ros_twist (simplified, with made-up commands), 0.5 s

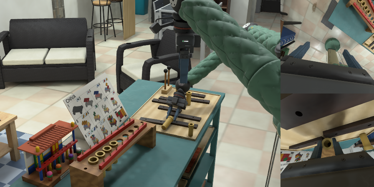R 595 -515 41, 31 64 -71, -90 44 0, 34. L 589 316 636, 0 0 -100, 0 -100 0, 110. Base. Camera 644 1303 1003, 6 -91 -41, -100 -7 0

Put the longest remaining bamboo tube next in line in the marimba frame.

right_twist: {linear: {x: -0.001, y: 0.001, z: 0.115}, angular: {x: -0.01, y: 0.01, z: 0.02}}
right_gripper: {position: 0.000}
left_twist: {linear: {x: 0.001, y: 0.000, z: 0.000}, angular: {x: 0.00, y: 0.00, z: 0.00}}
left_gripper: {position: 0.110}
cmd_vel: {linear: {x: 0.000, y: 0.000}, angular: {z: 0.000}}
